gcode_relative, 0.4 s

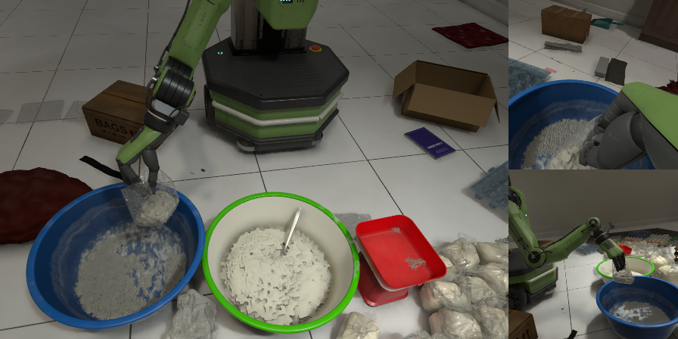R 563 -429 252, 35 8 -93, 15 -99 -3, 0, tips 17 37 125, 19 52 126, 4 46 124, -12 47 122. Camera 1076 -323 794, -69 18 -70, 20 98 5

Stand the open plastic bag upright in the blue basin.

G91 G1 X-6.0 Y-17.3 Z-74.2 A0.1 B0.1 C1.6 S0.0
